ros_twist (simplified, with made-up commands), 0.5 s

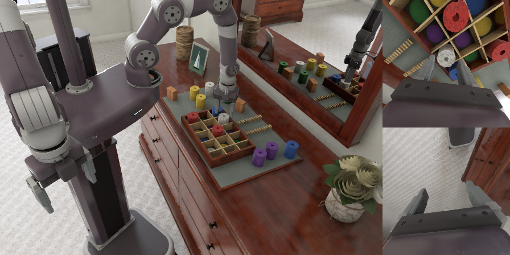R 319 -261 361, 0 0 -100, 0 100 0, 94. L 229 483 105, 0 0 -100, -94 -35 0, 55. Base. Camera 761 -384 877, -48 58 -65, 76 65 2

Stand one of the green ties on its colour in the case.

right_twist: {linear: {x: -0.002, y: 0.000, z: 0.000}, angular: {x: 0.00, y: 0.00, z: 0.00}}
right_gripper: {position: 0.094}
left_twist: {linear: {x: -0.109, y: 0.204, z: 0.021}, angular: {x: 0.01, y: 0.00, z: -0.05}}
left_gripper: {position: 0.059}
cmd_vel: {linear: {x: 0.000, y: 0.000}, angular: {z: 0.000}}
